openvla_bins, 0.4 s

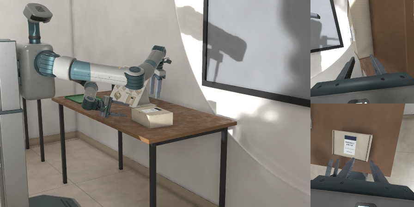R -4 -54 2374, -9 92 39, 48 38 -79, 60. L -187 42 2548, 84 16 52, -23 97 7, 60. Base. Camera 652, 0 -98 -21

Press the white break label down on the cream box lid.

129 127 126 128 128 128 120 113 120 153 128 128 128 120 128 128 128
